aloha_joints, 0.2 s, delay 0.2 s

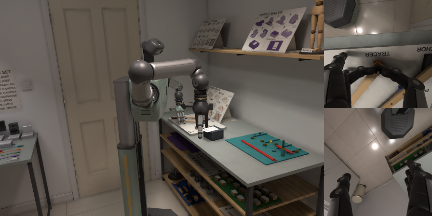R joints 162 61 -142 130 -84 32 55, 379 -346 351, 0 -1 -100, 0 100 -1, 126, tips 0 -75 145, 23 74 147, 0 74 147, -23 74 147. L joints 73 117 -112 90 -53 10 -2, 118 707 40, 1 -3 -100, -40 92 -4, 11, tips 0 16 128, 23 -78 145, 0 -13 130, -23 -78 145. Torso joints 771. Base. Camera 456 -1536 800, -21 94 -27, 98 20 -5
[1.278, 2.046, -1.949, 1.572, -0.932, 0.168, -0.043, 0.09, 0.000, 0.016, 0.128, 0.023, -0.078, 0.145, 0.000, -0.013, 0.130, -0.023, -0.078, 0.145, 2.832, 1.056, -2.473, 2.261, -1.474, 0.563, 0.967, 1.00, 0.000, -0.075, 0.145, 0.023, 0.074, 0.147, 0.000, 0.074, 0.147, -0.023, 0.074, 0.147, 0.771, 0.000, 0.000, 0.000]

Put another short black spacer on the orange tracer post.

[1.279, 2.046, -1.949, 1.573, -0.932, 0.167, -0.043, 0.09, 0.000, 0.017, 0.128, 0.023, -0.078, 0.145, 0.000, -0.014, 0.131, -0.023, -0.078, 0.145, 2.832, 1.057, -2.473, 2.262, -1.474, 0.563, 0.967, 1.00, 0.000, -0.075, 0.145, 0.023, 0.074, 0.147, 0.000, 0.074, 0.147, -0.023, 0.074, 0.147, 0.771, 0.000, 0.000, 0.000]
